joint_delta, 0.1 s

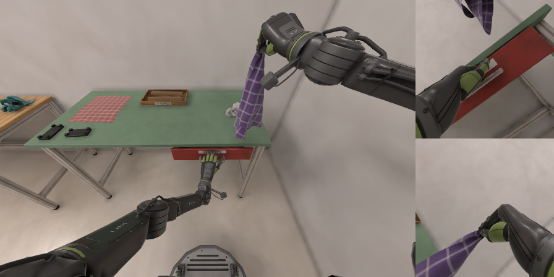R joints 114 55 -92 115 24 -46 57, 582 -163 1321, 87 1 -49, 44 45 78, 0, tips 14 44 124, 21 49 125, 3 52 126, -13 47 121, -27 49 109. L joints 37 -6 -96 28 -78 -60 147, 585 -34 734, 85 -15 -51, -49 15 -86, 0, tips 64 -95 80, 23 -74 104, 5 -85 111, -13 -78 106, -31 -65 87. Torso joints 449. Base. Head 0 45. Camera 97 -2 1421, 71 0 -70, 0 -100 0

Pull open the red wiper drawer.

R498497499494500503499500t505529485i498484493m501491495r500500500l500500500 L485458484399485507585500t500499500i500500501m500500500r500500500l501509500 B500500500
